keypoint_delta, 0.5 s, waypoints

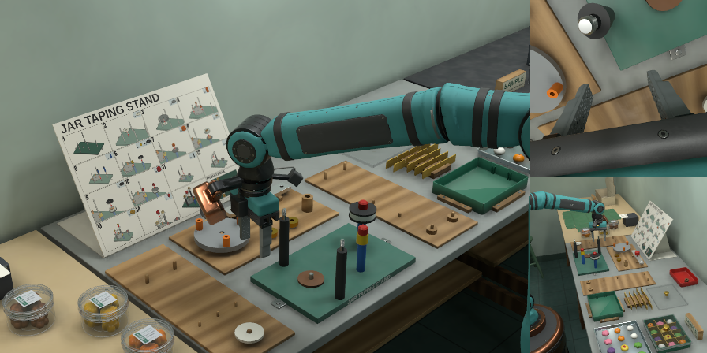R -22 918 1407, 0 100 0, 53 0 -85, 66. Base. Camera 997, 0 48 88, 100 0 0

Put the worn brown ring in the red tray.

R605509472515500502485500497 B500500500
